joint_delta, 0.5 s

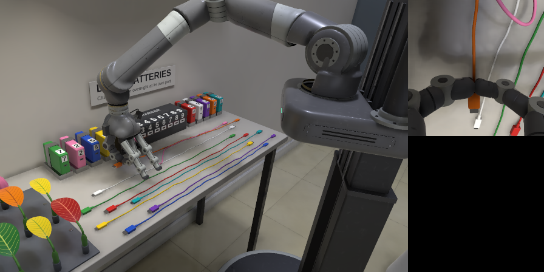R joints 32 75 53 92 129 -65 83, 625 50 48, -6 3 -100, -94 33 6, 0, tips 0 -13 158, 30 120 162, 0 7 160, -30 118 162. Torso joints 863. Base. Camera 223 848 608, 16 -88 -46, -97 -22 8

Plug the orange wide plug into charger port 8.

R517442523589510502551500t500506497i500495503m500489494r500496503 T499 B500500500
